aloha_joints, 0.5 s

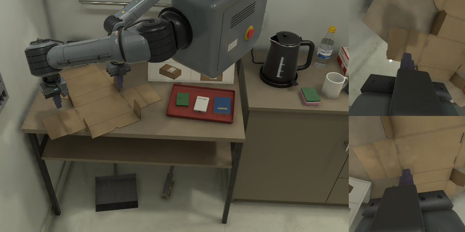R joints 79 -1 -116 74 -60 -3 5, 448 41 103, 1 4 -100, 31 95 4, 0. L joints 76 42 -105 76 -58 -5 106, 542 304 111, 8 -5 -100, -30 -95 2, 0. Torso joints 486. Base. Camera -600 960 1202, 46 -57 -68, -77 -64 2
[1.322, 0.727, -1.834, 1.321, -1.017, -0.079, 1.857, 0.00, 1.385, -0.024, -2.027, 1.285, -1.049, -0.056, 0.085, 0.00, 0.486, 0.000, 0.000, 0.000]

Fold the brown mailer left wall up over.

[1.213, 0.586, -1.911, 0.844, -0.965, 0.109, 1.566, 0.01, 1.218, -0.125, -2.105, 1.058, -0.949, -0.086, 0.024, 0.00, 0.487, 0.000, 0.000, 0.000]
